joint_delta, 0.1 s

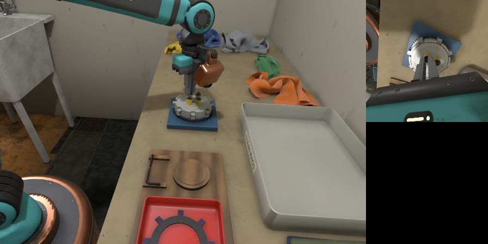R joints -2 4 102 0 74 79, 693 19 94, 0 0 -100, 98 21 0, 8. Camera 421 -573 460, 31 73 -61, 93 -37 4

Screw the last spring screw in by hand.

R499500500495500847492
